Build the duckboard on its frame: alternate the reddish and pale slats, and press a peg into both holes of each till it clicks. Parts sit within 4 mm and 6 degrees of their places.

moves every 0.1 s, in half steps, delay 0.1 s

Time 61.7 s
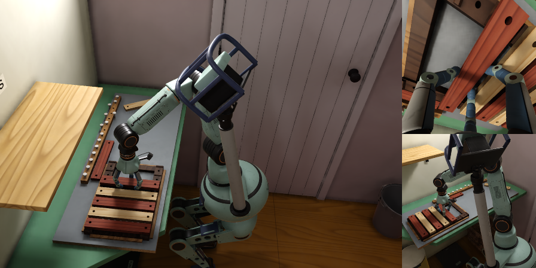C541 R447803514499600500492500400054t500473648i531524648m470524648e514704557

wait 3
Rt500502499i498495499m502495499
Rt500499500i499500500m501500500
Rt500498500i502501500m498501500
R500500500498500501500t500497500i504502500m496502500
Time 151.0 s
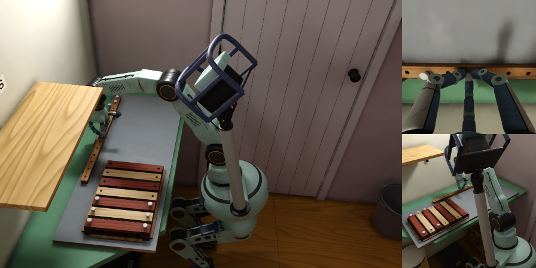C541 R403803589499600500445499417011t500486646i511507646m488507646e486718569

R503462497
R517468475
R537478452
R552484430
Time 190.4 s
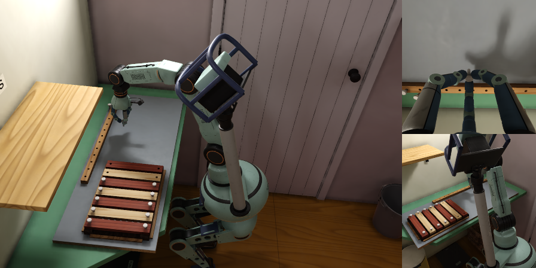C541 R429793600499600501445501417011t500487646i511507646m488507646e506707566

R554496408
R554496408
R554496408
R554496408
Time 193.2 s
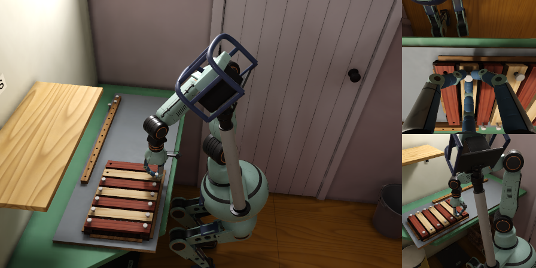C541 R474800523500600500445500417011t500486646i511507646m488507646e536701573

Rt500510495i488493493
Rt500512495i486492492m514492492
Rt500513494i484491491m516491491
Rt500510495i487493493m513493493
Rt500503498i496497498m504497498
R500502500t500499500i501500500m499500500
R500500500t500497500i503502500m497502500
R500496500t500495500i504503500m496503500
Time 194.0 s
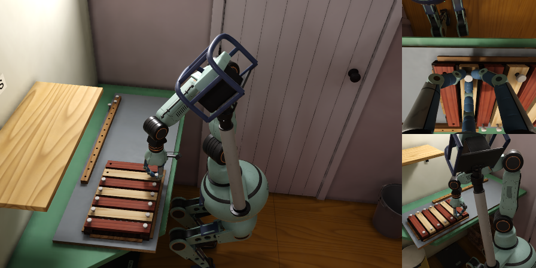C541 R474800523500600500445499417014t500485646i512507646m487507646e536701573

R500486500t500488500i511506500m490506500
R499476503t500490500i509505500m492505500
R491472516t500494500
R480472534500498500500t500499500
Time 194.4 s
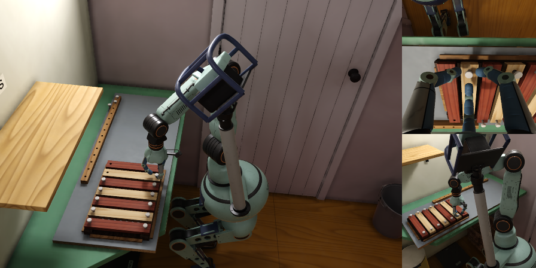C541 R473797524500600500445499417034t500474646i521512646m479512646e537701574

R463482561500494500500
R451492582500490500500
R448500589503488501500
R444502592503488501500
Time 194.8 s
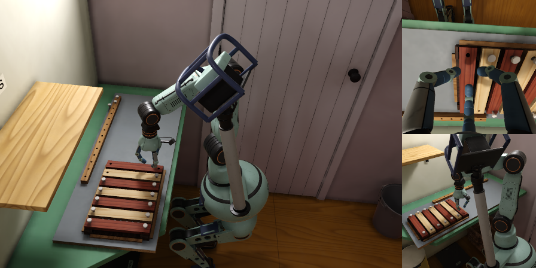C541 R465793538500600499449499414036t500474646i523513646m477513646e541700570

R444502592501488502500
R444504592502488499500
R444504592503488501500
R444504592503486501500
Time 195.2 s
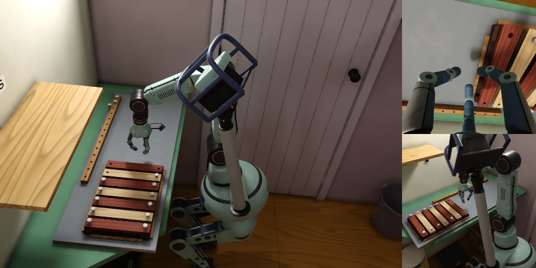C541 R453794558500600499457500410036t500474646i523513646m477513646e536700562

R445504594503486501500
R444504592503488501500
R444504592503488501500
R446504592503488501500
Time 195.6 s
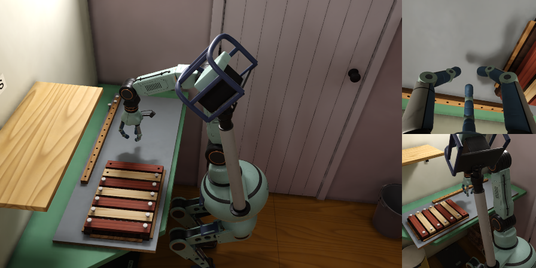C541 R441794579500600500466500406036t500474646i523513646m477513646e523702560

R446506592503486501500
R446506592500486500500
R444504592500488500500
R444504590503488501500
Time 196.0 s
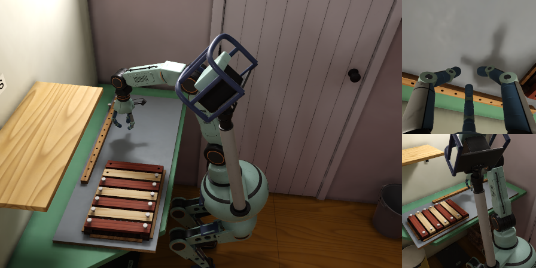C541 R430795599500600499476499403036t500474646i523513646m477513646e508706565

R446504590503488501500
R446506592503488501500
R446506592501488502500
R446504592501488502500
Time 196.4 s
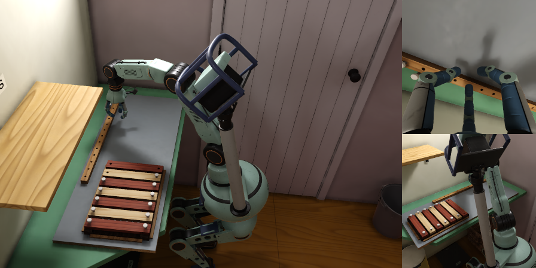C541 R418796619500600500485500401036t500474646i523513646m477513646e494714576

R446504590503488501500
R448504589503490501500
R456506576500494500500
R464508563
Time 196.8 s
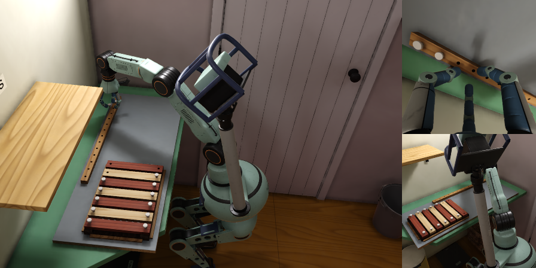C541 R406797639500600500493500400036t500474646i523513646m477513646e481728589

R476510542
R486510522
R494506508
hold
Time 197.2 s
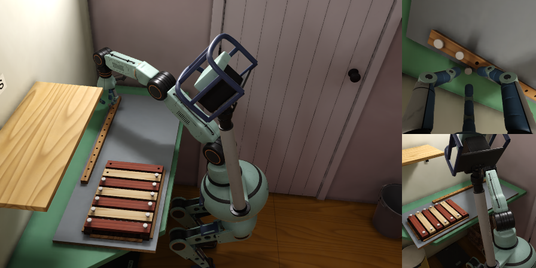C541 R402799646500600500493500400036t500474646i523513646m477513646e474739598

hold
R500500500
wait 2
R500514500t500505500i496498500m503498500
R500526500501500502500
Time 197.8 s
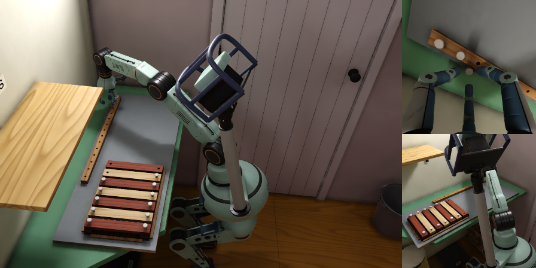C541 R402799647500600500493500400036t500474646i523513646m477513646e474739598

R500526500t500505500
R502516499t500505500i496498500m503498500
R500508500t500505500i496498500m503498500
R500502500t500505500m503498500
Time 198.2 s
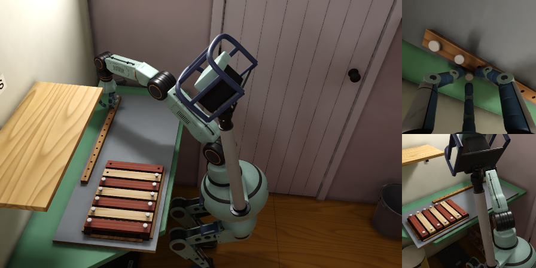C541 R402804647499600501493501400026t500481646i518510646m481511646e474738597

R500502500t500505500i496498500m503498500
Rt500505500i496498500m503498500
Rt500505500i496498500m504498500
Rt500501500i500499500
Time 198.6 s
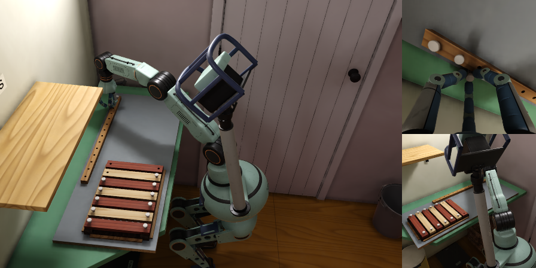C541 R402804647499600501493501400016t500487647i514509647m484509646e474739597

Rt500499500i501500500m504498501
hold
R500498500t500502499i498499499m500500499
R500490500t500507497i492495496m506497496
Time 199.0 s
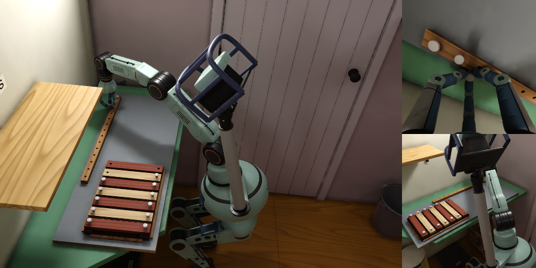C541 R402804647499600501493501400015t500486647i515509647m487507647e474739597

R500480500t500511495i487492493m511494493
R500470500t500510495i487492493m512493493
R501464496
R505468471
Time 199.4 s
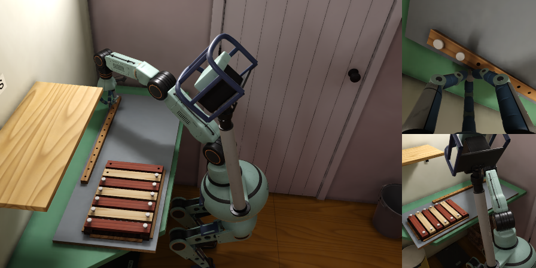C541 R402799647499600501493501400011t500489646i513508646m488507646e474738598

R509476444500504500500i487493493m512494493
R513486418500510500500t500510495
R516494402499514498500i486493492m513493493
R518496395499514498500t500511495i485492492
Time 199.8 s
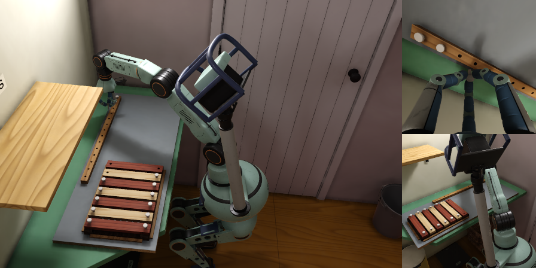C541 R404795633499600501488501401011t500489646i513508646m488507645e478730590

R516496398500514500500t500512494i483491491m515492492
R516496398500514500500i483490490m516491491
R516498398498514501500t500512493m517491490
R516498398497516499500
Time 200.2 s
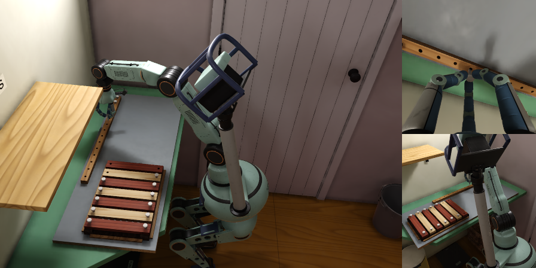C541 R408794607499600501476501403011t500489646i513508646m488507646e488717574

R516496398499516498500m517492490
R517496399500514500500
R517496399498514501500
R516498398497514499500
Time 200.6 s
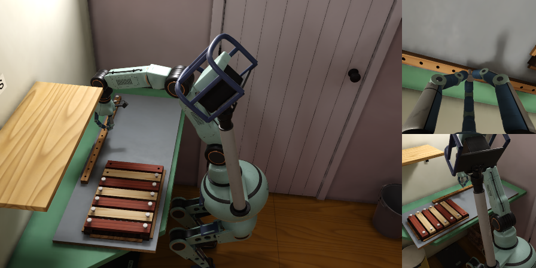C541 R412793584499600501465501406010t500489646i513508646m488507646e496712566

R516498398497514499500
R517498399498514501500i482491489
R516496398500514500500
R516496398499514498500
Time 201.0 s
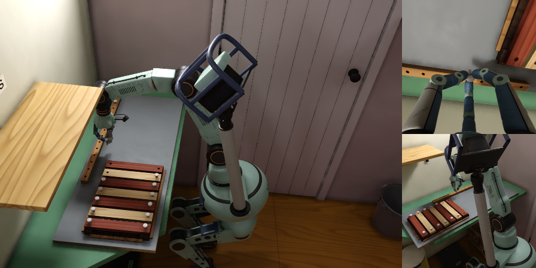C541 R415793562499600501455501411010t500489646i513508646m488507646e501709561

R516498398497514499500
R517498399497514499500
R517498399498514501500
R515498413498510501500
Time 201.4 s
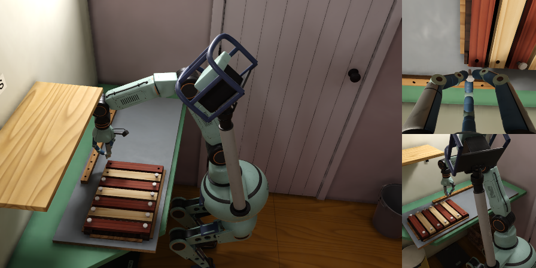C541 R419792542499600501447500415010t500489646i513508646m488507646e502709558

R511498431
R508498453
R505500471
R502500487
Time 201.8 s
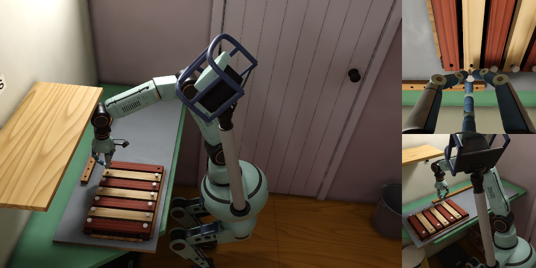C541 R421792528499600500444500417010t500489646i513508646m488507646e502709555

hold
hold
R500500500
Rt499512494i481491489m517493491
hold
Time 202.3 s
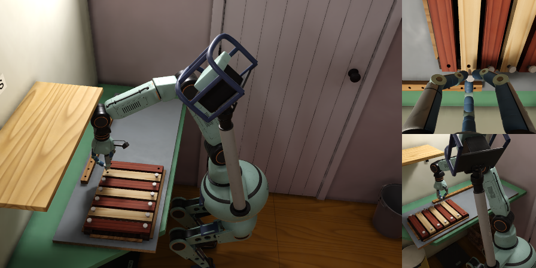C541 R421792527499600500444499417010t500490646i513508646m488507646e502709555

R500502500499500498500
R501508502500500494500
R501516504499500492500
R501522502500500494500
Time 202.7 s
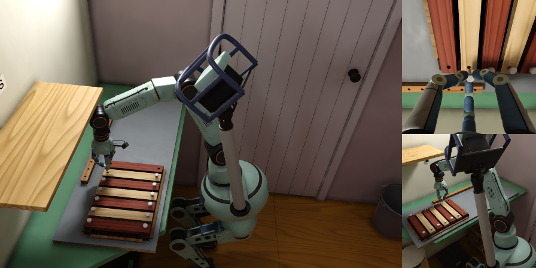C541 R421793527502600500444501417010t500490646i512509646m488507646e501709554

R503522501
R503522501
R500520500
R498520501
